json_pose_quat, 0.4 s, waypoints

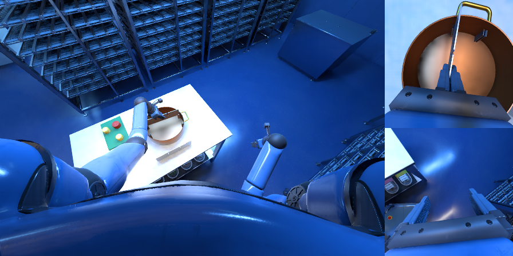R 425 -404 172, 37 -20 -91, 18 -94 29, 94. L 633 257 97, 19 -38 -91, -89 -45 0, 7. Base. Camera 97 4 903, 49 2 -87, 5 -100 0
{"right": {"position": [0.425, -0.404, 0.172], "rotation": [0.127, 0.969, 0.118, 0.176], "gripper": 0.094}, "left": {"position": [0.633, 0.257, 0.097], "rotation": [0.114, 0.831, -0.512, 0.184], "gripper": 0.007}, "base": [0.000, 0.000, 0.000]}

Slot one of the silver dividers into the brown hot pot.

{"right": {"position": [0.424, -0.403, 0.172]}, "left": {"position": [0.633, 0.257, 0.067], "rotation": [0.112, 0.834, -0.507, 0.185], "gripper": 0.000}, "base": [0.000, 0.000, -0.001]}
